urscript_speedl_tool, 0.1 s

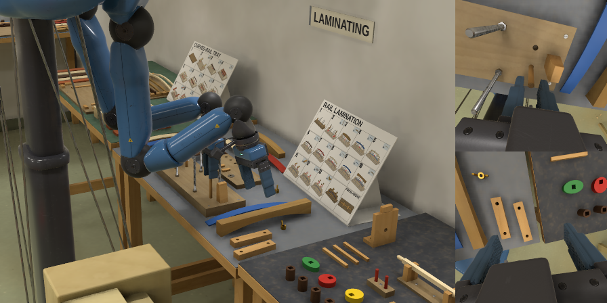R 91 738 1642, 27 96 -5, 47 -17 -87, 94. L -46 819 1934, 1 100 -1, 49 -1 -87, 22. Base. Camera 935, 0 36 93, 100 -1 0

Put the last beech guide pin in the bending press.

speedl(in_tool([0.000, 0.000, 0.000, 0.00, 0.00, 0.00]), a=5) # right
rq_move(0) # right
speedl(in_tool([0.081, -0.059, -0.120, -0.22, 0.26, 0.00]), a=5) # left
rq_move(194) # left
set_base([0.000, 0.000, 0.00])
